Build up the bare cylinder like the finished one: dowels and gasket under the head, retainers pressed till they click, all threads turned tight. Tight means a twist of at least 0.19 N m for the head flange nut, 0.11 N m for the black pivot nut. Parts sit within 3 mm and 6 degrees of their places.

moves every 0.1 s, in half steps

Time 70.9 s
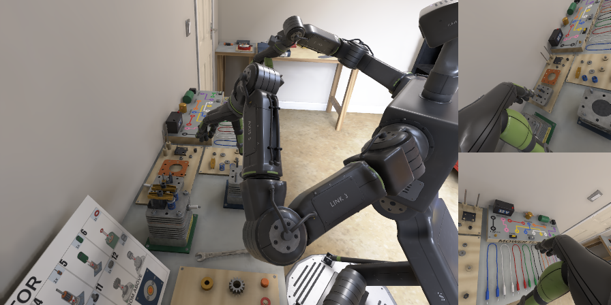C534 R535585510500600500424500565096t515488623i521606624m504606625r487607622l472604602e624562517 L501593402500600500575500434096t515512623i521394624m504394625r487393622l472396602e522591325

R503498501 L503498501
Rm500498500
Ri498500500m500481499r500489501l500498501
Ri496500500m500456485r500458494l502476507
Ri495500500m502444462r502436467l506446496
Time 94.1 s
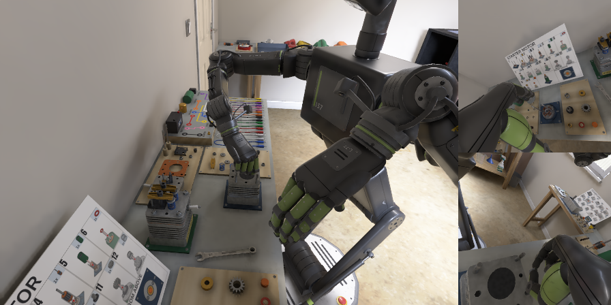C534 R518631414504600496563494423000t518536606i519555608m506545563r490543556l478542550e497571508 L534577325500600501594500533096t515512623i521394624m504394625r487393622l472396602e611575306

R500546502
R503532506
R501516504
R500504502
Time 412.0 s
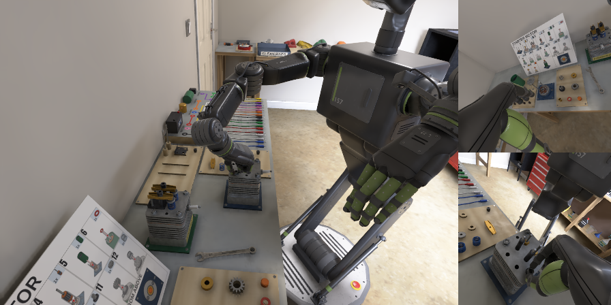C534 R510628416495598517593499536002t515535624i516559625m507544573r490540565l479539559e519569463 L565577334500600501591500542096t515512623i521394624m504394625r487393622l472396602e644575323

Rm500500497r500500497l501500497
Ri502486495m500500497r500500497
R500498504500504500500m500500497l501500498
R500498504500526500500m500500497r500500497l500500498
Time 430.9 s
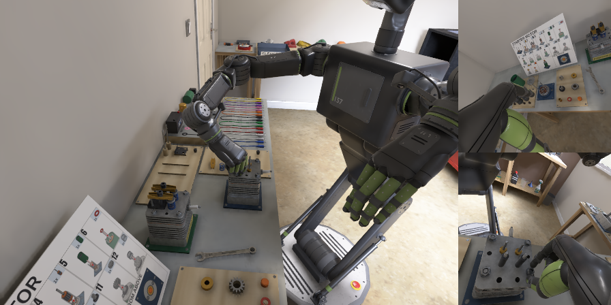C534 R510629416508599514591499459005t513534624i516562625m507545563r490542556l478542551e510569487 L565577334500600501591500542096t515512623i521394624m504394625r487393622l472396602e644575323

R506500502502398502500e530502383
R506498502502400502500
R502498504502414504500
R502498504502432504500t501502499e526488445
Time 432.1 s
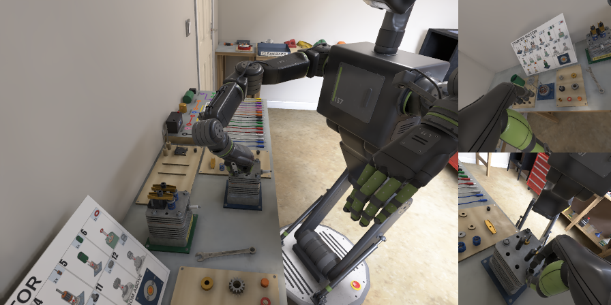C534 R510629416494598517593499536005t514533624i516561625m506544574r490540566l479539559e518568463 L565577334500600501591500542096t515512623i521394624m504394625r487393622l472396602e644575323

R500500504500526500500t501509497i501491497m500500497r500501497l500500497
R498500504498554500500t502512496i502488496r500500497l501500497
R496498506498580500500m500500497r500500497
R496498506498596500500t503511497i502488496m500500497r500500497l501501498e467502589
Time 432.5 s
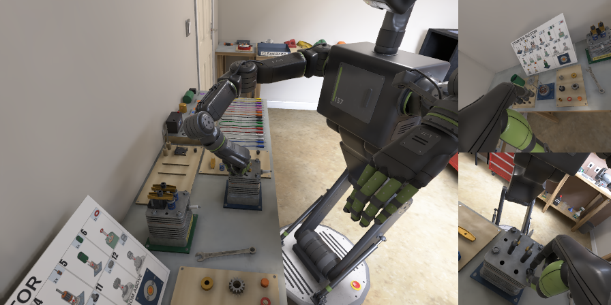C534 R510629416502599517600500491002t514535623i516559625m506544570r490540562l479539556e515570471 L565577334500600501591500542096t515512623i521394624m504394625r487393622l472396602e644575323

R496498506498602500500m500500497l501501498
R498496506498604500500t502511497m500500497r500500497l500500498e476498615
R498496508498604500500m500500497r500501497l500500498
R500498508498602500500e491480608
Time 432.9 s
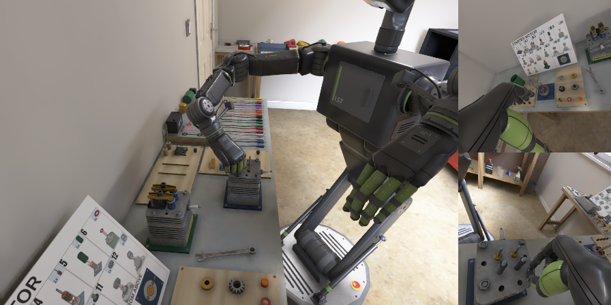C534 R510629416513599510565500424001t514536623i516559625m506544567r490541559l479540554e509569495 L565577334500600501591500542096t515512623i521394624m504394625r487393622l472396602e644575323

R500498508498602500500t502510497m500500497r500501497l500501498
R502496508498596500500
R502498508498584500500
R502498506498572500500m500501498r500501499l500501499e507440532
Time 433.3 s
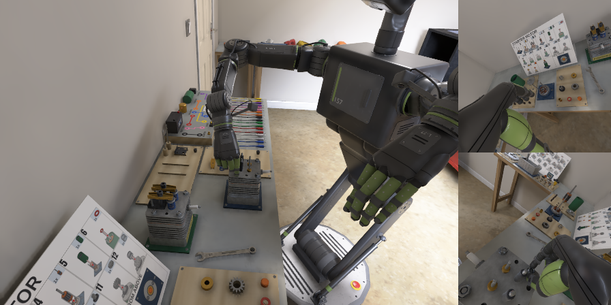C534 R510629417516599499503499400001t514536623i516560625m506544564r490541557l479541552e510561513 L565577334500600501591500542096t515512623i521394624m504394625r487393622l472396602e644575323

R502498504498546500500
R502496504498520500500
hold
R502498504
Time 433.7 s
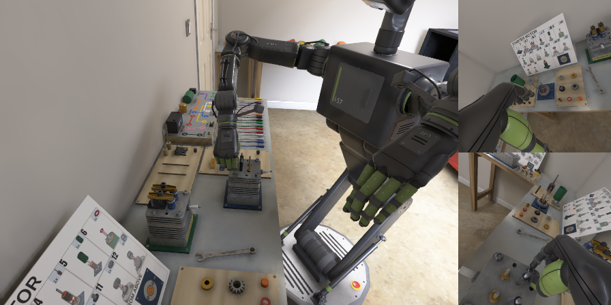C534 R510629417516599496488498401002t514536623i516559625m506545563r490542556l478541551e511555514 L565577334500600501591500542096t515512623i521394624m504394625r487393622l472396602e644575323

Rt502509497i501489496r500501499
R502498504500496500500t501504499i501495499
R502496504500488500500t500499500i500501500r500499500
R502498502502470500500t500498500i500502500r500499500
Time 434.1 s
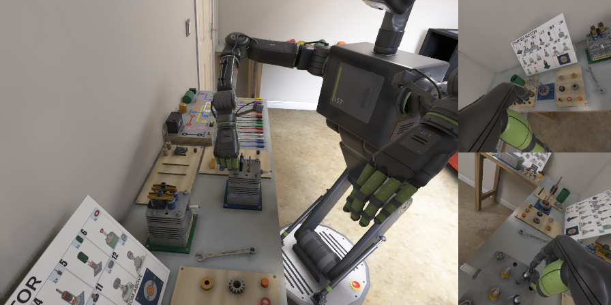C534 R510628417516599497495498400003t514535624i516561625m506545563r490542556l478541551e510556514 L565577334500600501591500542096t515512623i521394624m504394625r487393622l472396602e644575323

R502498500502450500500t500498500
R500498500500428500500
R500498498500410500500e494546432
R502498498500402500500
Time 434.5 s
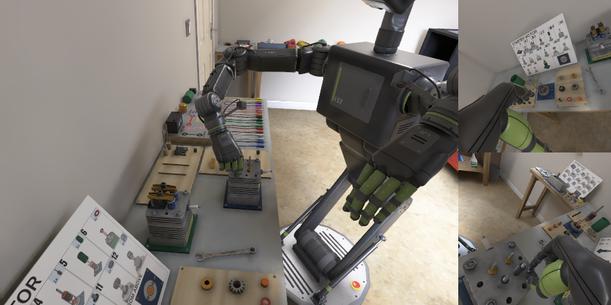C534 R509628417515599507550499413005t514534624i516562625m506545563r490542556l478541551e509566506 L565577335500600501591500542096t515512623i521394624m504394625r487393622l472396602e644575323

R504498498500398500500e503518392
R506500500500398500500
R506498502500398502500
R504498502502398502500e530498387
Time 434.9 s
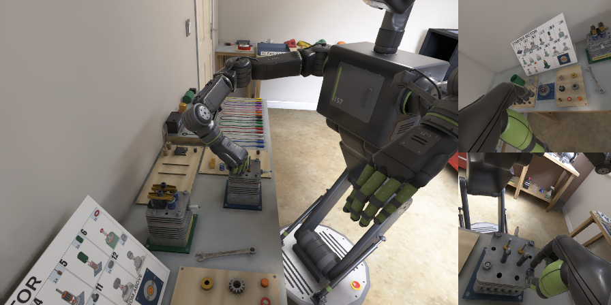C534 R510629416506599515596499471006t514533624i516562625m506545563r490542556l478541551e511570483 L565577334500600501591500542096t515512623i521394624m504394625r487393622l472396602e644575323

R504498502502400502500
R504498502502410502500
R504498504502424502500
R502498506502452502500e519488463
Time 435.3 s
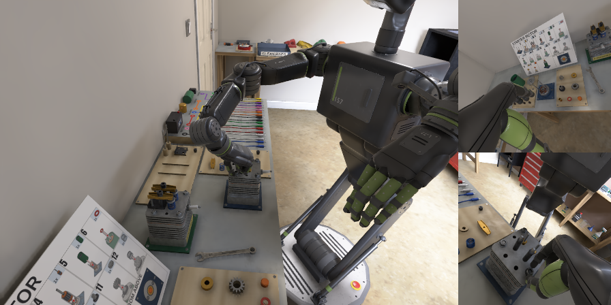C534 R511629416496599516595499532006t514532624i516562625m506545563r490542556l478541551e518569465 L565577334500600501591500542096t515512623i521394624m504394625r487393622l472396602e644575323

R498498506502480502500
Rt500502499
Rt500501500
hold
hold
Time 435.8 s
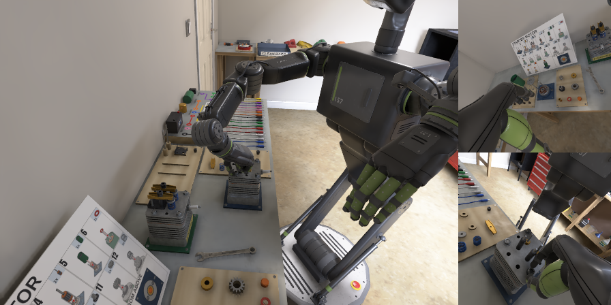C534 R510629416494598517593499536005t514533624i516562625m506545563r490542556l478541551e519568463 L565577334500600501591500542096t515512623i521394624m504394625r487393622l472396602e644575323

Rt501500500i500498500m500498512r500498510l501498508
Rt501503499i500496499m500498511r500499509
R502498502t502508498i501492498m500499506r500500505l500499504
R502498502498506502500t502513496i502487495m500500497r500501498l500500498
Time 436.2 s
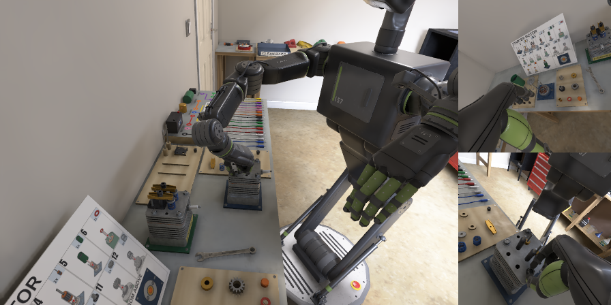C534 R510629416494598517593499536002t515534623i516560625m506543573r490540564l479539558e519568462 L565577334500600501591500542096t515512623i521394624m504394625r487393622l472396602e644575323

R500498504498528502500i502488496m500500497
R498498504498554500500m500500497r499500497l501501498
R498498504498578498500m500500497r499500497l501501498
R498498506498594500500l500501498e467504583
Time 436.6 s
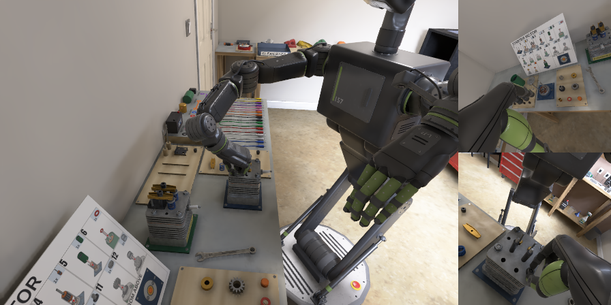C534 R510629416500599517600500500001t515535623i516559624m507543568r490541560l479540555e515569471 L565577334500600501591500542096t515512623i521394624m504394625r487393622l472396602e644575323

R498496506498602500500m500500497r500501497l500500498
R498496506498604498500e476496613
R498496508498604498500m500500497r500501498l500501498
R500496508498604500500
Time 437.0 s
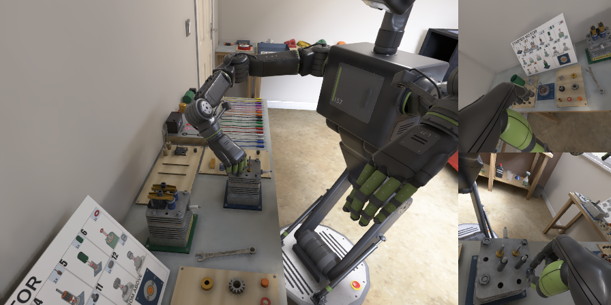C534 R510629416512599512572499430000t514536623i516559625m507543565r490542558l478541552e509568495 L565577334500600501591500542096t515512623i521394624m504394625r487393622l472396602e644575323

R500498508498600500500e499474598
R500498508498596500500m500501499r500501499
R502498506498584500500
R502496506498572500500
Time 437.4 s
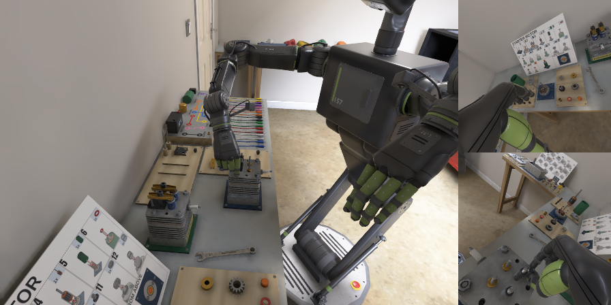C534 R510629417517599500509498400001t514536623i516559625m507544563r490542556l478542551e510561512 L565577334500600501591500542096t515512623i521394624m504394625r487393622l472396602e644575323

R502496504498546500500
R504496504500518500500e502472500
hold
R502498502500500502500
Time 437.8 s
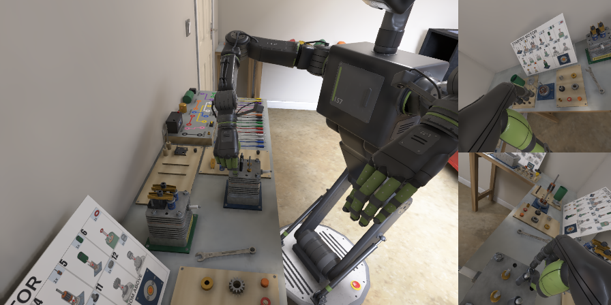C534 R510628417517598496488498401001t514536623i516560625m507544563r490543556l478542551e511555514 L565577334500600501591500542096t515512623i521394624m504394625r487393622l472396602e644575323

hold
hold
R502498502500494500500t503509497i502490496m500501500
R502496502500484500500t501504499i500495499
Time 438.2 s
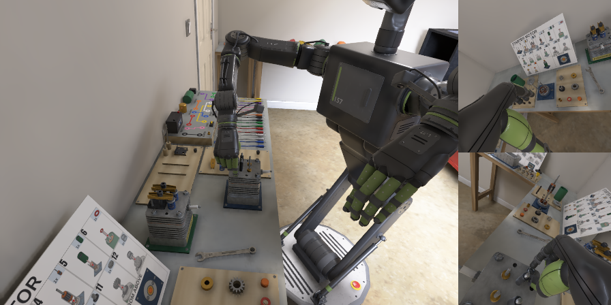C534 R510629417516599496490498401001t514536623i516559625m507544563r490543556l478542551e510555514 L565577334500600501591500542096t515512623i521394624m504394625r487393622l472396602e644575323

R500496502500464500500t500499500i500501500m500499500
R500498502500444500500t500499500i500502500m500499500
R502498500500422500500
R502498498500406502500e494538422
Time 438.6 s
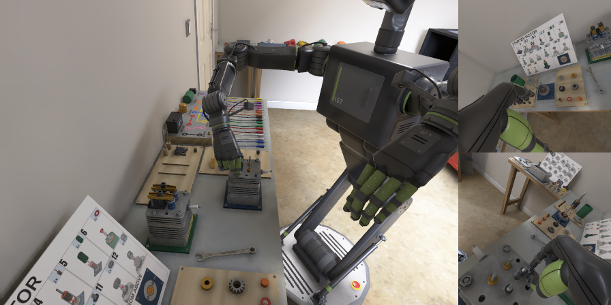C534 R510628417516599503529498404003t514535623i516562625m507544563r490543556l478542551e509565509 L565577335500600501591500542096t515512623i521394624m504394625r487393622l472396602e644575323

R502498498500400502500i500499500
R502498498500400502500
R504500500502398500500e514510383
R506500502502398502500
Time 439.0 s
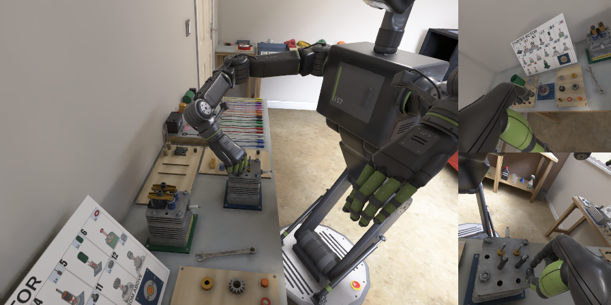C534 R510629416509599513587498450004t514534623i516561625m507544563r490543556l478542551e510569487 L565577334500600501591500542096t515512623i521394624m504394625r487393622l472396602e644575323

R504498502502398502500t499500500
R504498502502400502500e537492395
R504498502502414502500t499501499
R502496504502432504500
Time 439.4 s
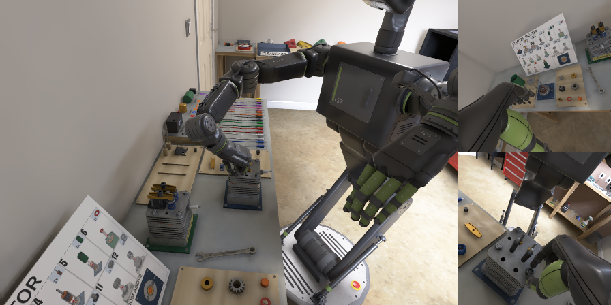C534 R510629416498599516598499519005t514533623i516561625m507544563r490543556l478542551e517568466 L565577334500600501591500542096t515512623i521394624m504394625r487393622l472396602e644575323

R500498506502460504500t500502499
R500498504
hold
hold
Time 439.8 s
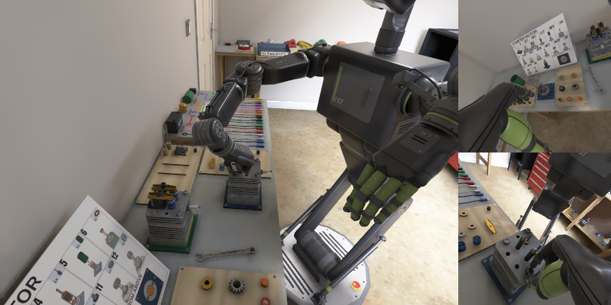C534 R510629416494599516593500536004t513534623i516561625m507544563r490543556l478542551e518568463 L565577334500600501591500542096t515512623i521394624m504394625r487393622l472396602e644575323

R500500504t502500502i500497501m499500511r500498510l501497508
hold
Rt501501501i499500500
R502498504500504500500t501504499i501494498r500500502
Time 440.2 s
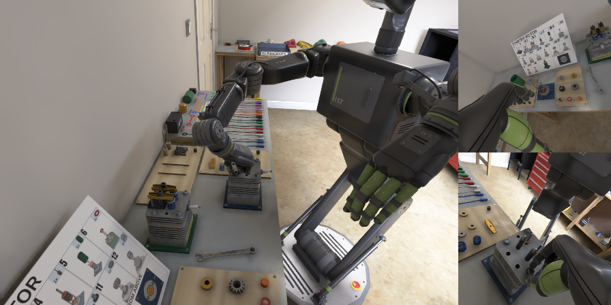C534 R510629416494598516593500536003t515534624i516560626m506544573r490540566l479539559e518568463 L565577334500600501591500542096t515512623i521394624m504394625r487393622l472396602e644575323

R500498504500528498500t501508498i501491497m500500498r500500497l500501498
R500498504500554498500i501490498m500500497l501500497
R498498504498578500500t501509498r500500497l501500497e474500561
R496498506498594502500i501493498m501500497r500500497l501500497
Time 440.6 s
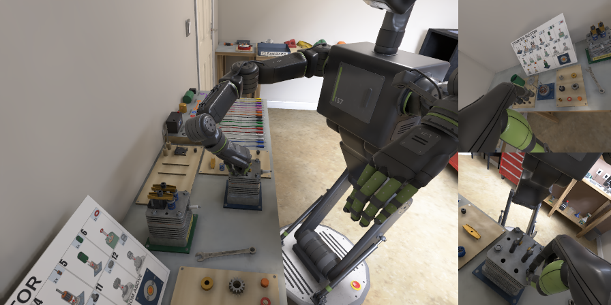C534 R510629416500599517600500500000t515537624i516556625m506544571r490540563l480539557e515569471 L565577334500600501591500542096t515512623i521394624m504394625r487393622l472396602e644575323

R496496506498602500500m501500497
R496496506498606500500t502504499i501494498m500500497r500500497l500500498e474500613
R496498506498604500500t502504499i501494498m500500497r500501497l500501498
R498498508498604500500t503503499i501495498m500500497r500501498l500501499e492484610
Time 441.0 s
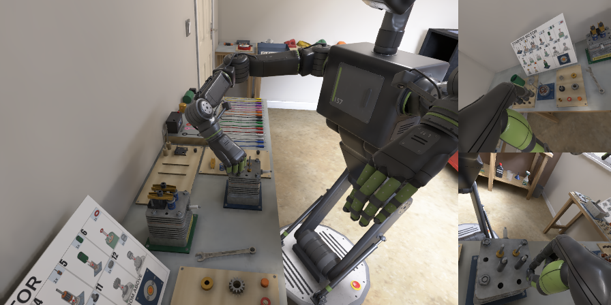C534 R510629416512599512572500430000t514537624i516558626m506544568r490541560l479539554e509569495 L565577334500600501591500542096t515512623i521394624m504394625r487393622l472396602e644575323

R500496508498600500500t502502499m500500499l500501500e499474598
R500498508498598500500t502501500i500496499m500500501r500500501l500500501e503462584
R500498508498586500500m500500503r500500502l500500502e508450560
R502498506498572500500r500500503l500500502e507440530 Le498500500
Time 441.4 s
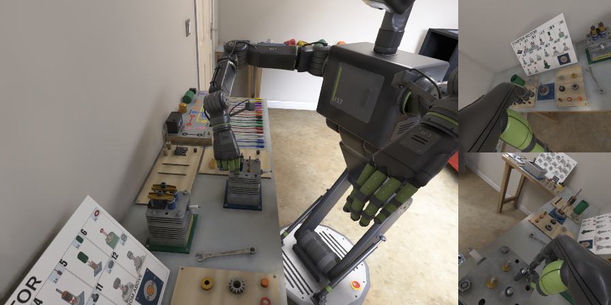C534 R510628417517599500509499400002t514535624i515560626m507544568r490541560l479540554e510561512 L565577334500600501591500542096t515512623i521394624m504394625r487393622l472396602e644576323

R502498506498546500500i501495499m500500503l500500502
R502496504498518500500t500501499r500500502l500500502
hold
Rm500500501r500499501
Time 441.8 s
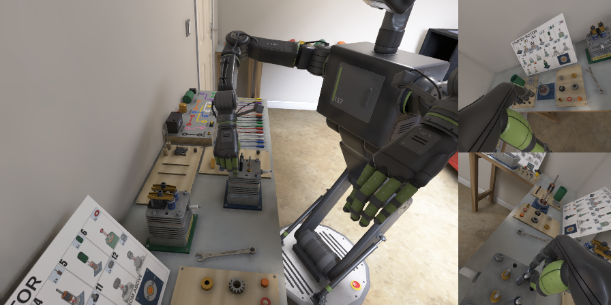C534 R510628417517598496488498401002t515534624i516559626m507544570r490541563l479540557e511555514 L565577334500600501591500542096t515512623i521394624m504394625r487393622l472396602e644575323

Rt501502500i500496499
R502498504500496502500t500501500i500498499
R500498504500490500500t500499500i500500499r500501499
R500500504502472500500t500498500i500502500m500500499
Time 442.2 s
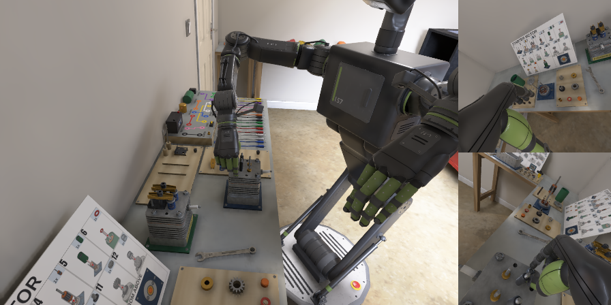C534 R510628417517598496492498400003t514534624i516560626m507544571r490540563l479540557e510556514 L565577334500600501591500542096t515512623i521394624m504394625r487393622l472396602e644575323

R500500502502450500500t500495500i500504500
R500498500500428500500t500497500
R502498498498410500500i500502500e494546434
R502498496498400500500i499502500m500500501r500500501
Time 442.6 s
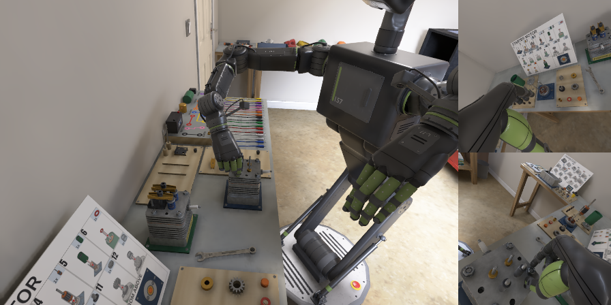C534 R509628417516599506541499409009t514530624i516564626m507544570r491541562l479540557e509566506 L565577335500600501591500542096t515512623i521394624m504394625r487393622l472396602e644575323

R504498496500398502500i499501500m500500502r500499502l500499501e503518392
R506498500500398502500i500500499r500499503l500500502
R504498502502400502500i500499499m500500503l500499502
R504500502502398502500i500499499e528500381
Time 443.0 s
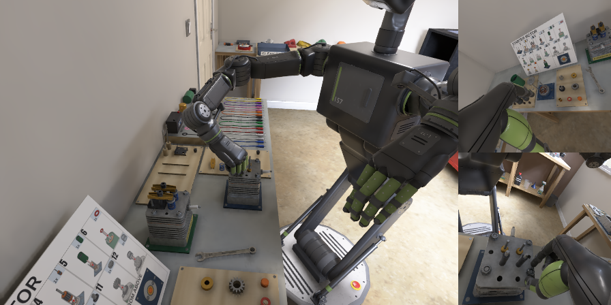C534 R510629416507599515592499462009t514530624i515564625m507544572r491540565l479539559e511570483 L565577334500600501591500542096t515512623i521394624m504394625r487393622l472396602e644575323

R504498502502398502500t501500500i500499500r500500501
R504498502502408502500
R504498502502424502500
R502498504502452502500e519492459
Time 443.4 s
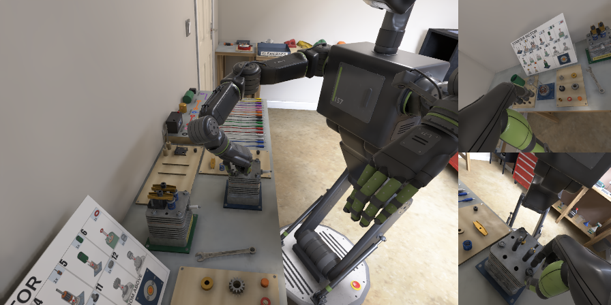C534 R510629416496599516596499528009t515530624i515563625m507544574r491540566l479539559e518569465 L565577334500600501591500542096t515512623i521394624m504394625r487393622l472396602e644575323

R500498506500480500500
hold
hold
R500498502500502502500t500502500i500498500
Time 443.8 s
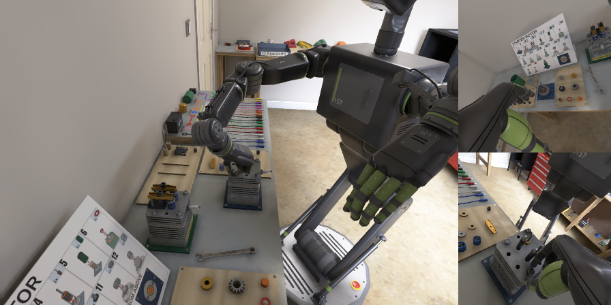C534 R510629416495599516593499536009t515530624i515563625m507544574r491540566l479539559e518568463 L565577335500600501591500542096t515512623i521394624m504394625r487393622l472396602e643576323

Rt500505500i501495500
R502498502
R502498502500504500500t500503499i500497499
R500498504500526500500t500505498i500493497m500500498r499500498l500501499
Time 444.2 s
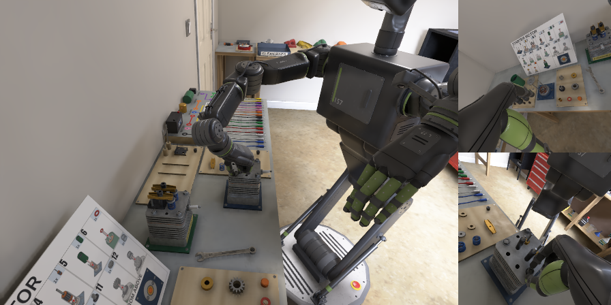C534 R510629416494598516594500535004t515534625i516561626m507544574r491540566l479539559e518568463 L565577334500600501591500542096t515512623i521394624m504394625r487393622l472396602e643576323

R498498504500554500500t501510496i502489496m500500497r499500497l501500497
R498498504498580500500t501508497i502491497l501501497e472504559
R498498506498596500500t502509497i502490497m500500497r500500497
R496498508498602500500t503510497i501490497m500500497r500500497l501501498
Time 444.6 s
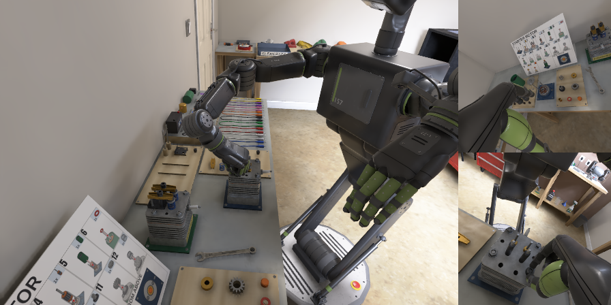C534 R510629416503599517598500481002t514535623i517559625m507544571r490540563l479540556e513569476 L565577334500600501591500542096t515512623i521394624m504394625r487393622l472396602e643575323

R498496508498604500500t503511497i501489496m500500497l500500498e474498611
R498496506498604500500i501488496m500500497r500500497l500500498e484488613
R498498506498604500500m500500497l500500498
R500498506498600500500t503510497m500500497r500501497l500501498e499474598
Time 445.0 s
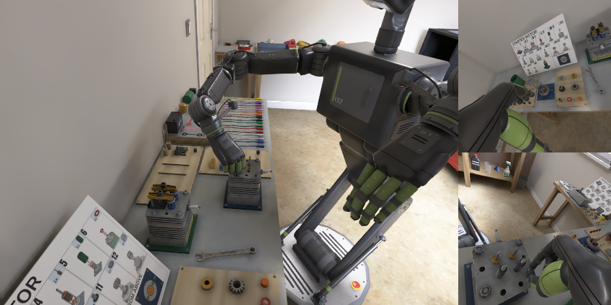C534 R510629416514599509556500417001t514536623i516559625m507544567r490540559l479540554e509567501 L565577334500600501591500542096t515512623i521394624m504394625r487393622l472396602e644575323

R500498506498596500500m500500497l500501498
R500498506498586500500
R502498506498572500500m500501497r500501498l500501498e507440530
R502496506498546500500
